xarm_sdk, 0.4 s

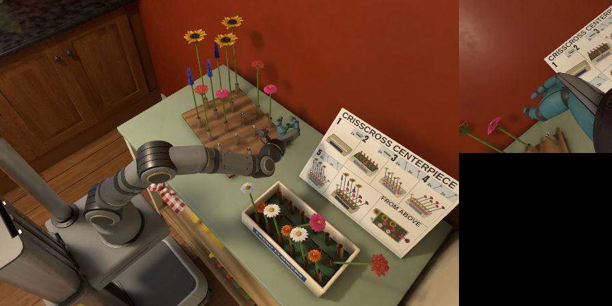R 655 -154 238, 62 77 -11, 78 -63 -1, 11, tips 13 23 104, 13 56 105, 6 36 62. Base. Camera 51 -544 1017, 39 43 -81, 74 -68 -1
arm.set_servo_cartesian([654.9, -153.6, 237.6, -175.8, -83.5, 46.8])
arm.set_gripper_position(115)
arm.move_thumb(13.1, 22.6, 104.2)
arm.move_index(12.9, 56.1, 105.4)
arm.move_middle(5.5, 36.2, 62.2)
base.move(0.0, 0.0, 0.0)

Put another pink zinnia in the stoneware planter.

arm.set_servo_cartesian([708.8, -62.4, 197.9, -194.3, -81.1, 72.4])
arm.set_gripper_position(120)
arm.move_thumb(13.2, 22.3, 104.2)
arm.move_index(12.8, 56.6, 104.7)
arm.move_middle(5.5, 36.0, 62.2)
